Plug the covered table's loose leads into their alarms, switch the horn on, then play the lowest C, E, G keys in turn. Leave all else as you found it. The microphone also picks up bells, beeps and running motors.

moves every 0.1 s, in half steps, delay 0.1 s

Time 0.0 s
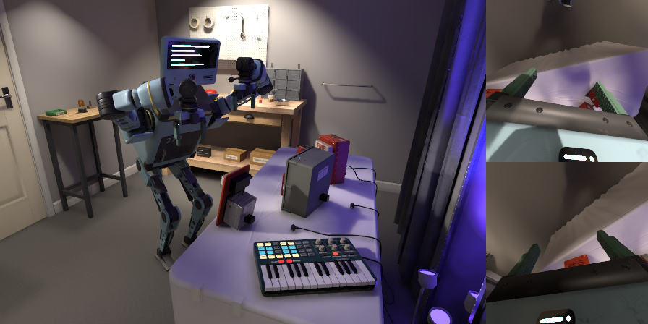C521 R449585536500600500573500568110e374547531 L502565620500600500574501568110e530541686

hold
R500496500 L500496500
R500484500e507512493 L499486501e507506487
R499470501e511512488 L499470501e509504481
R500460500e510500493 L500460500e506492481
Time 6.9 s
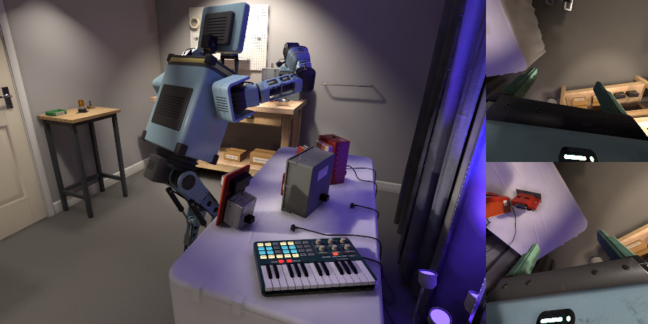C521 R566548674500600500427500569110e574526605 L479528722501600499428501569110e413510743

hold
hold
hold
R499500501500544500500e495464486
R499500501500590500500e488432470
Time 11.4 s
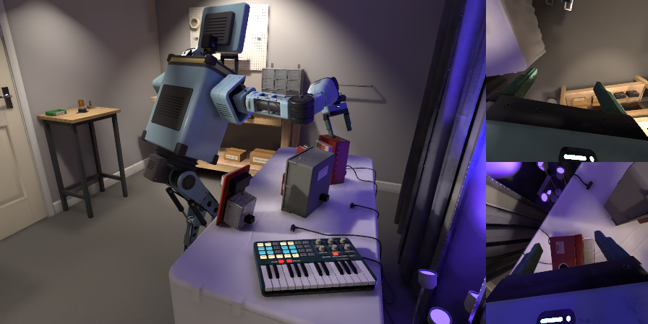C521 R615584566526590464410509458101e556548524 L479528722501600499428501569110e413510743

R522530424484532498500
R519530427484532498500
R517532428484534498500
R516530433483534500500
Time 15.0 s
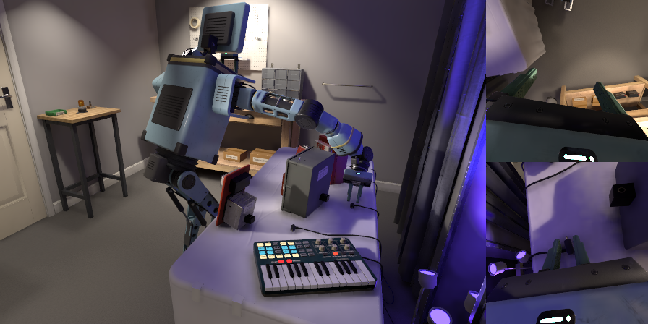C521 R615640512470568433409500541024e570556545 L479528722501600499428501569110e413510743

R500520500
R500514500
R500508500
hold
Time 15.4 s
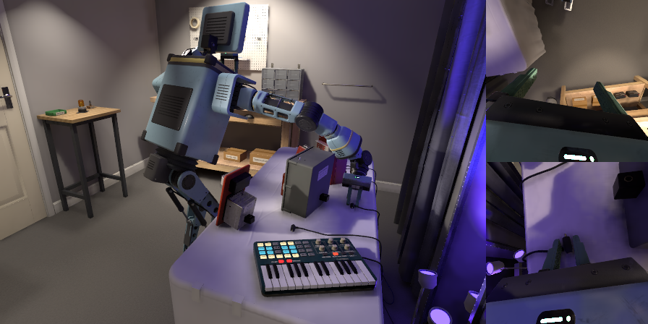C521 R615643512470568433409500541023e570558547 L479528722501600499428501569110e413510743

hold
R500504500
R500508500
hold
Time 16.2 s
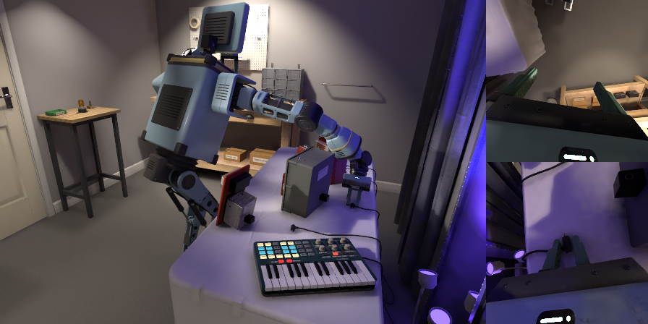C521 R615643512471568433409500541023e571559547 L478528722501600499428501569110e413510743

hold
R500506500501500501477
hold
hold
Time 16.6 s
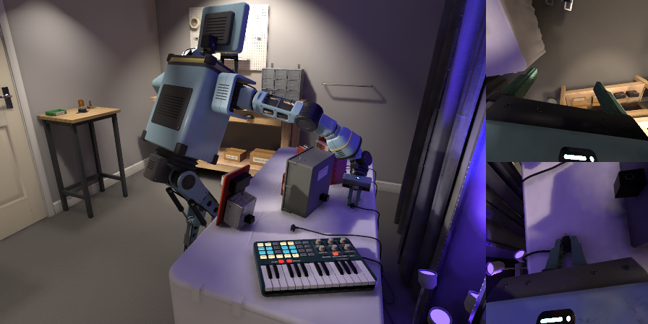C521 R616643512470568433409500541015e571559547 L478528722501600499428501569110e413510743

hold
R499502501
R499480501
R503456500503498500500
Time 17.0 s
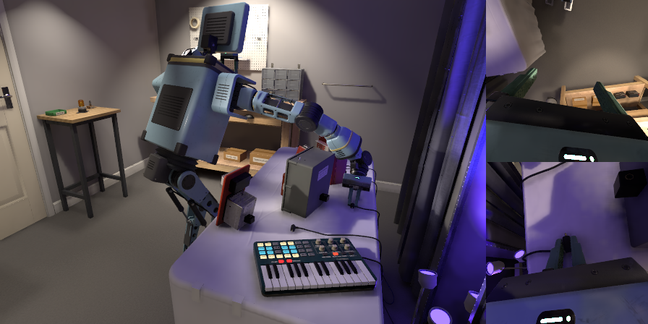C521 R616641513470568433409500540015e570557546 L479528722501600499428501569110e413510743

R521460493511490497500
R539480488520480495500
R544490488526474495500
R538492491526472495500
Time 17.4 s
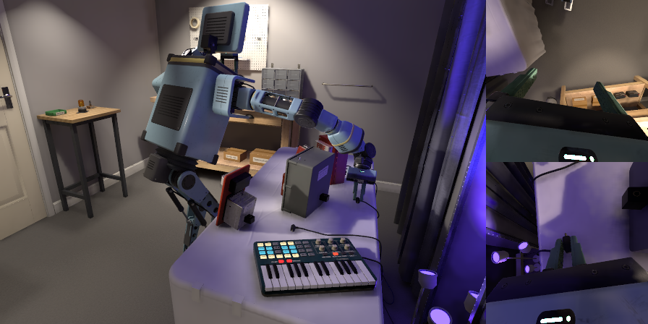C521 R623635511482579441403497526015e567553539 L479528722501600499428501569110e413510743

R528490492524472496500
R521488496526472498500
R513488496524470499500
R509488497521470499500
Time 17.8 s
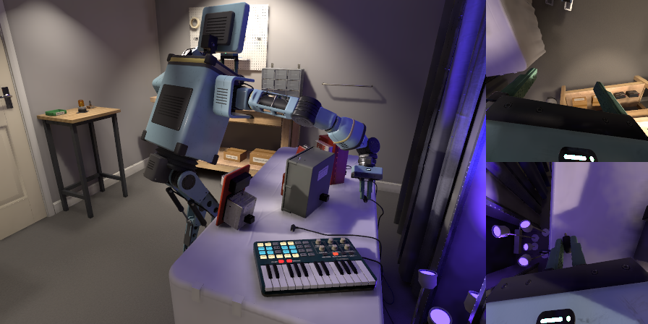C521 R627633510494588454400495504015e562550531 L479528722501600499428501569110e413510743

R504488499521470499500
R499486501521470502500
R493486501521470502500
R490486501521468502500
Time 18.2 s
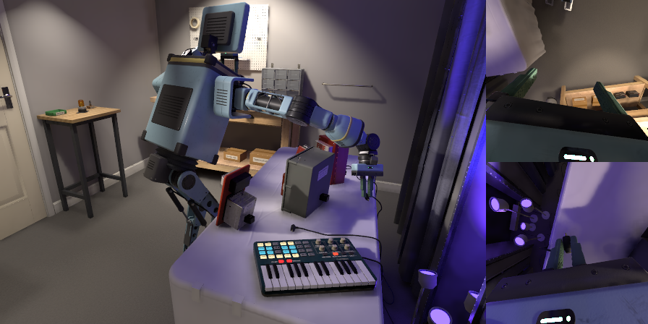C521 R627630510502595468402496480015e555548523 L479528722501600499428501569110e413510743

R487484501520468503500
R483484502520468506500
R479484504520470506500
R477484505520468506500
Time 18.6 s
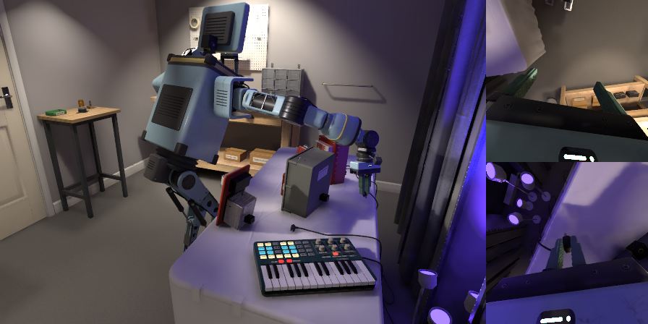C521 R623626510505598483410497457015e548547517 L479528722501600499428501569110e413510743

R474482502518468508500
R473482504518468508500
R470482503517468509500
R469482502517468512500
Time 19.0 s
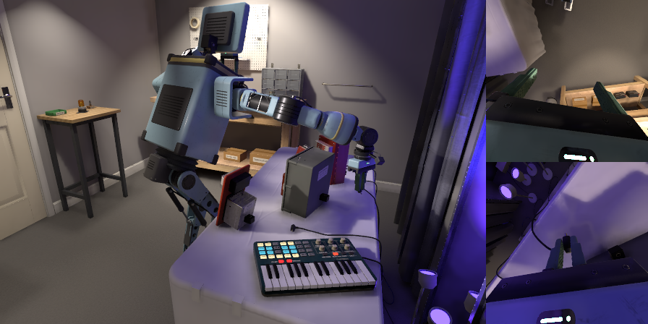C521 R617622511501600496423498436015e543546512 L479528722501600499428501569110e413510743

R466482502515468513500
R466480502515468513500e486504491
R465480500515468513500e486510491
R465480500514470515500
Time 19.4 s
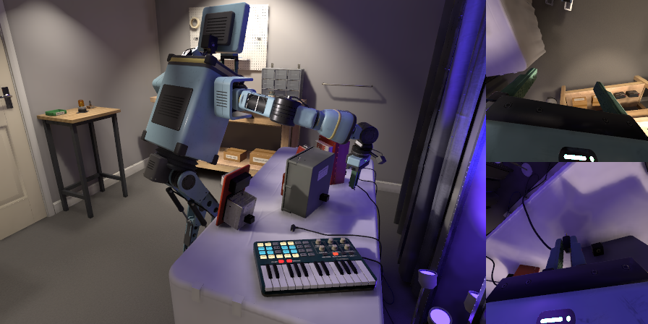C521 R609618511491599507440500420015e539547510 L479527722501600500428501569110e413510743

R463480499514470517500
R465478498512468519500
R465478498511468517500
R466478496509470519500
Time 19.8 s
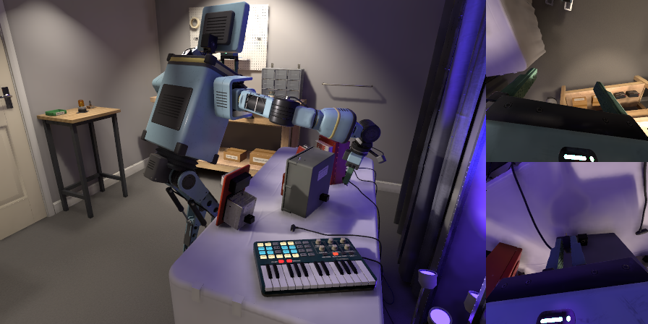C521 R603614511478597511458501409015e539546510 L479528722501600499428501569110e413509743

R466478493508470520500
R470478495505470520500
R475480494504474518500
R482486495502482514500
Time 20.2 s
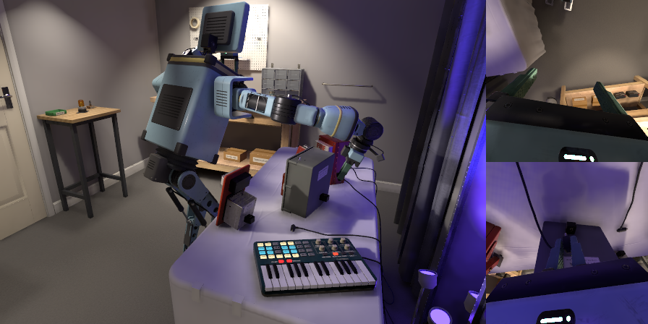C521 R596609510462592509478501402015e542545512 L479528722501600499428501569110e413509743

R492492497501490507500
hold
R499500499
hold
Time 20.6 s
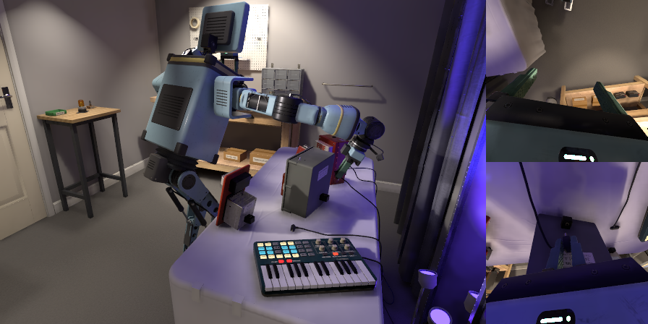C521 R595609509458591508483500402015e542544512 L479528722501600499428501569110e413509743

hold
hold
hold
hold
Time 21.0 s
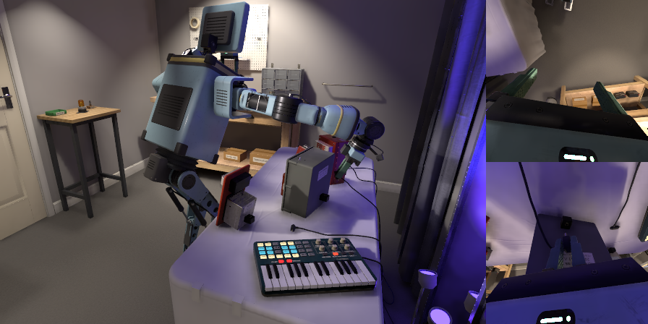C521 R595609509459591508483500402015e542544512 L479528722501600499428501569110e413509743

hold
R489516503502500514500
R477534505505500528500
R473546506505500534500
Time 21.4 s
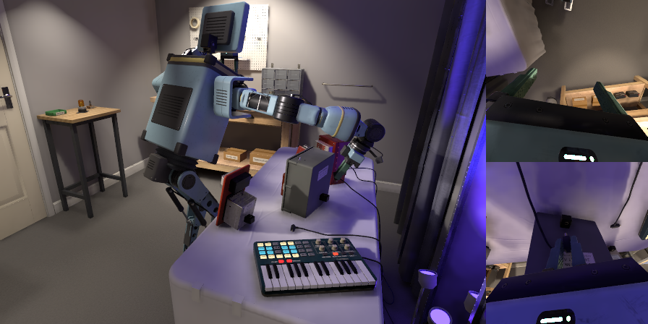C521 R593612509450586509482500402015e546545515 L478527722501600499428501569110e413509743

R473548506505500531500
R477542505505500526500
R484532501504500518500
R492518500501500510500
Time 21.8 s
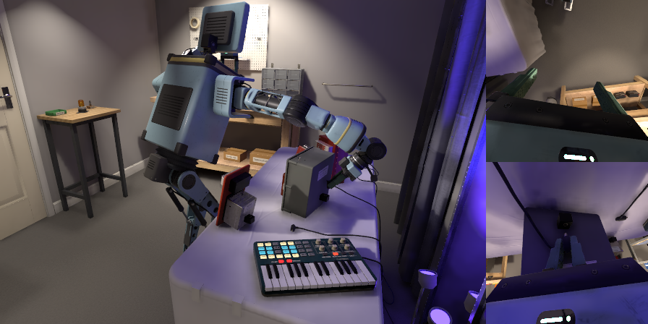C521 R588622510433573512482500402015e557549525 L479528722501600499428501569110e413509743

hold
hold
hold
hold
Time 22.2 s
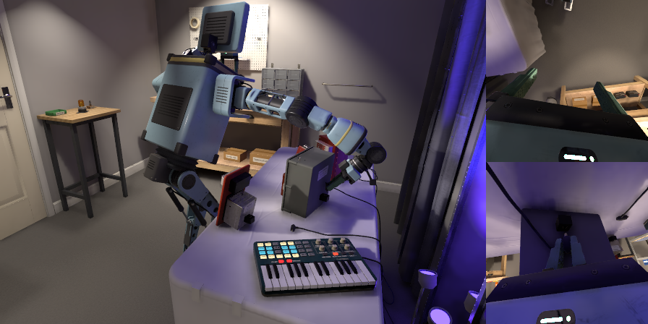C521 R587622510433573512482500402015e558549526 L479528722501600499428501569110e413509743

hold
hold
hold
hold
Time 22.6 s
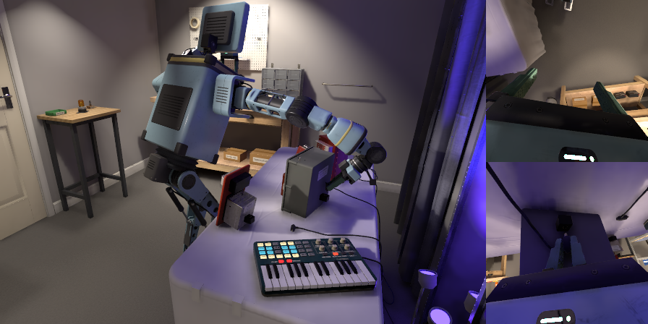C521 R587622510433573512482500402015e558549526 L479528722501600499428501569110e413509743

hold
hold
hold
hold
hold
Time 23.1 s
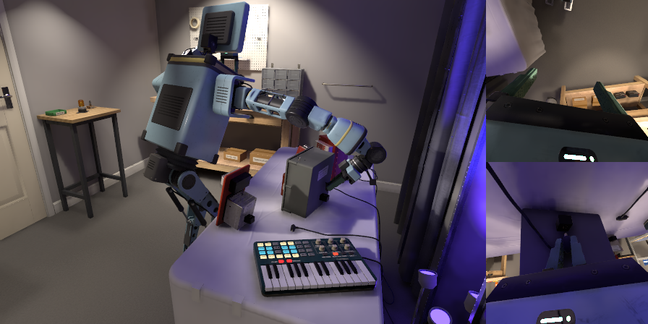C521 R587622510433573512482500402015e558549526 L479528722501600499428501569110e413509743

hold
hold
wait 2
R500508500
R497516500
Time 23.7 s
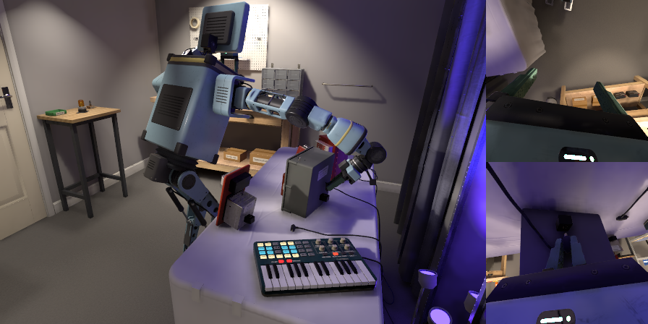C521 R587622510433573512482500402015e558549526 L479528722501600499428501569110e413509743

R497516500
R500514500
R500516500
R500522500500498500500
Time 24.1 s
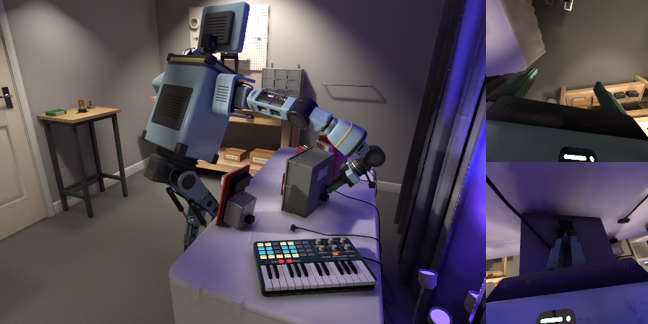C521 R587626510433573512482500402015e560551528 L479527722501600499428501569110e413509743

R499528501
R499538501
R500538500
R504518502
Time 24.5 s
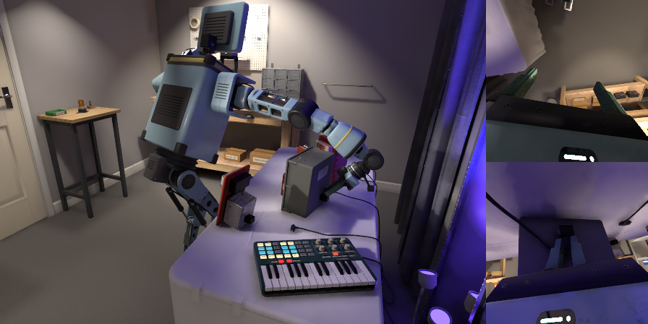C521 R586628510431571512482500402015e562553532 L478528722501600499428501569110e413509743

R506506500
R506494500
R506492500
hold
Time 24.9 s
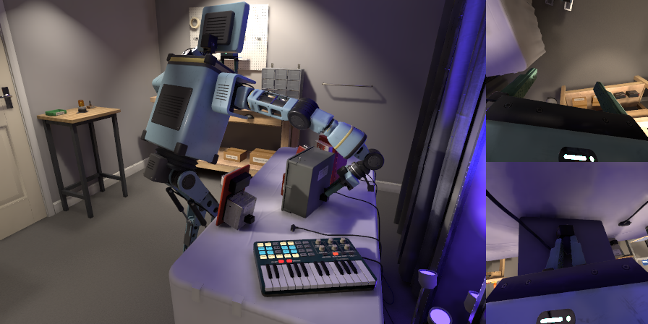C521 R587628510433573512483500401015e560551529 L479527722501600500428501569110e413509743

hold
R499498501
hold
R499498501
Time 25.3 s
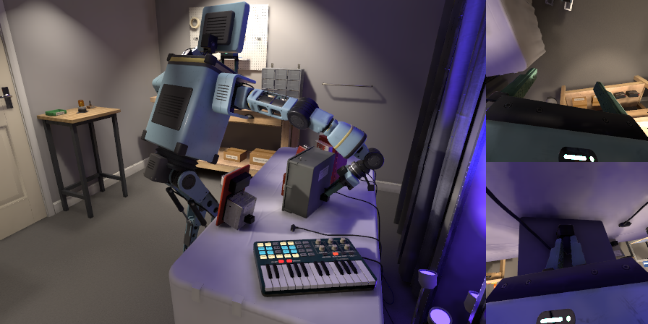C521 R587628510433573511483500401015e560551529 L479527722501600500428501569110e413509743

hold
R500500500500500500500
hold
hold
hold
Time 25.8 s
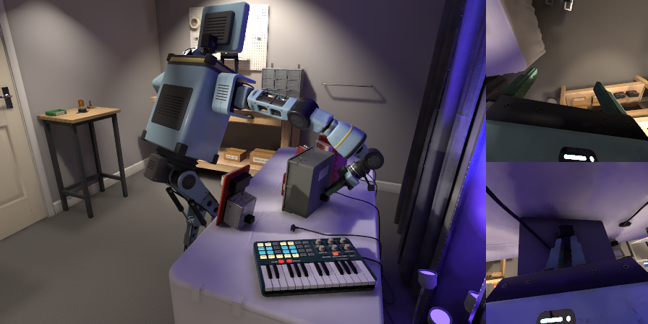C521 R587628510433573512483500401015e560551529 L479528722501600499428501569110e413509743

hold
R499500501500500500510
hold
hold
R500498503
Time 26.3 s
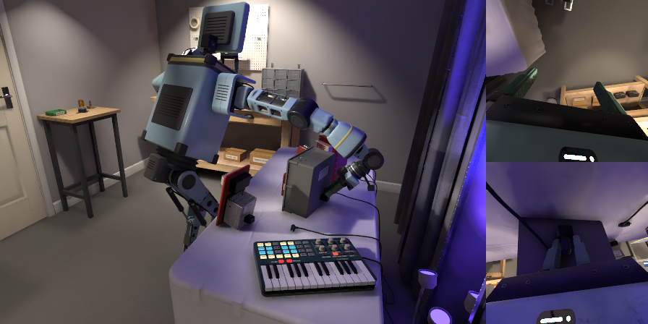C521 R587628510433573511483499401024e560551529 L479527722501600499428501569110e413509743

R510488502
R528472498
R540460501501504499500
R539454521502514493500
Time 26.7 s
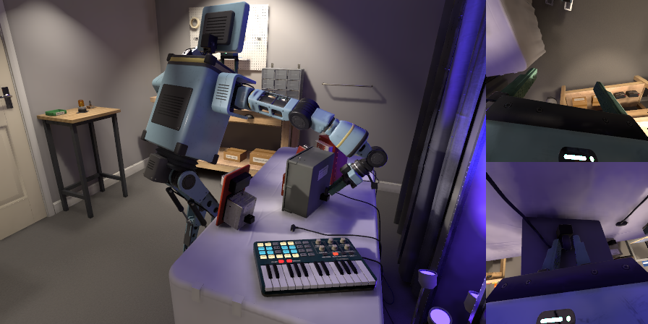C521 R593622510434574513481500402025e563554533 L479528722501600499428501569110e413509743

R533456538499524487503
R528454547496530482500
R528452553495532480500e445468433
R528452556495532480500e450476448 Le496496498
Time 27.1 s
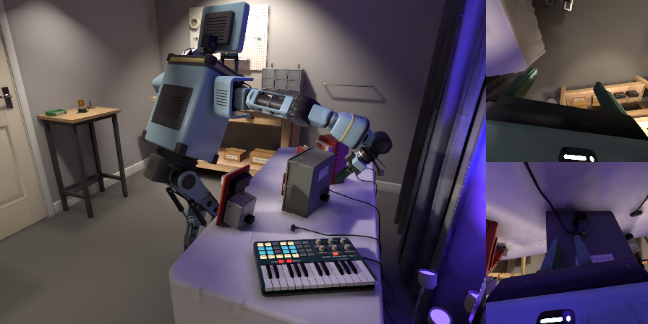C521 R599612521449583524460502409028e555547523 L479527722501600500428501569110e413509743

R525452556493532481500
R521454557491532481500
R518452560491532481503
R514456558492532483500
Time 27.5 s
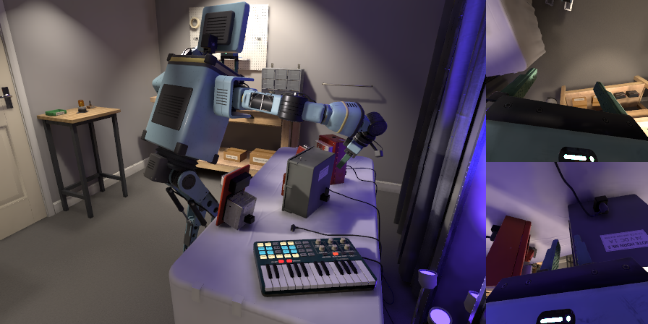C521 R604602534468591527440503420031e546543515 L479527722501600499428501569110e413509743

R513458560489532483500
R508460564488532484500
R504462562486532485500e479500487
R500466561485532487500e486502491
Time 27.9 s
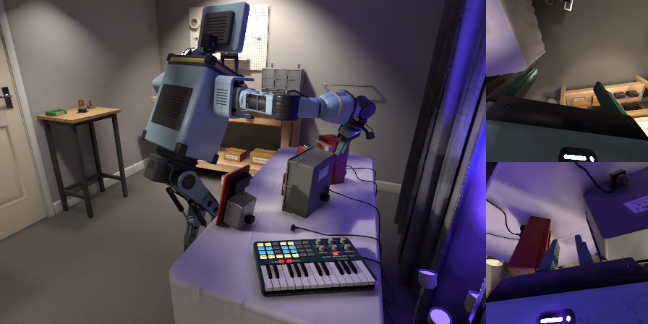C521 R605593547486596524423504436031e540542511 L479528722501600499428501569110e413509743

R498466562485532487500
R494470564485532490503
R490472565483532491500
R487476565482532492500
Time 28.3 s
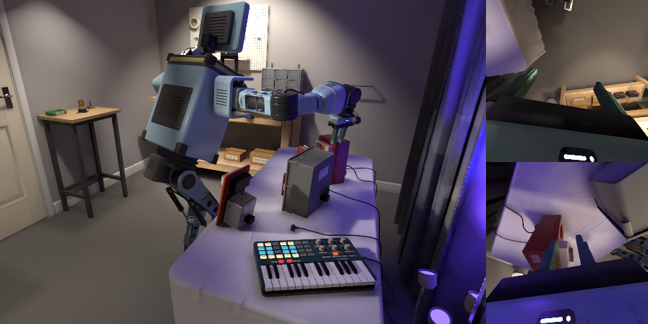C521 R604588559497599515412504453034e540541511 L479528722501600499428501569110e413509743

R484478565480532494500
R483480563480532494500
R480484563480532497500
R477488563482534498503
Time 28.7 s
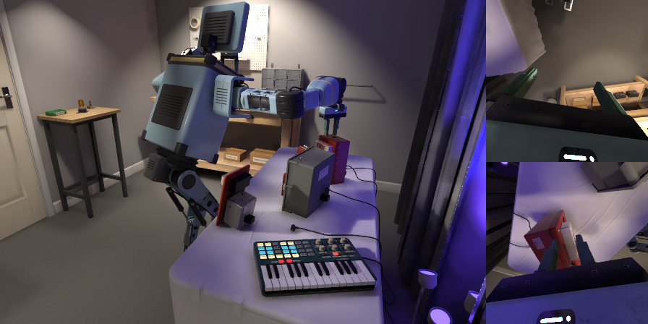C521 R600583575503600498403503477034e547540516 L479528722501600499428501569110e413509743

R476490562480532499500
R479492553483528500500
R483494541487520501500
R490496521493512501500
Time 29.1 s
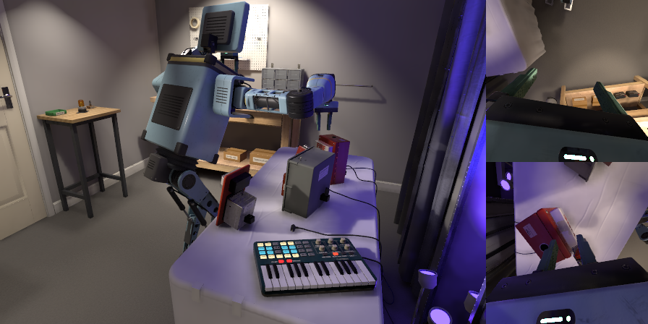C521 R596581584503599487400502494037e557541525 L479528722501600499428501569110e413509743

R496500507
hold
hold
hold
B495497496
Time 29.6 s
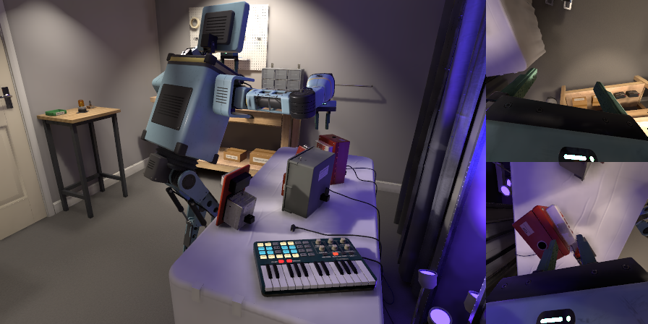C521 R595581585502599486400501496037e558542526 L479528722501600499428501569110e413509743

B486492489
B475486481
B465481474
B456477467
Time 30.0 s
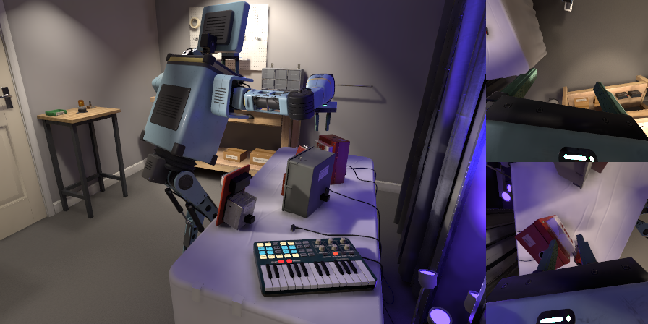C521 R592581571501599485400501500037e551542509 L481528713500600499431501572110e416509734

B450474462
B445472458
B443471457
B442471457
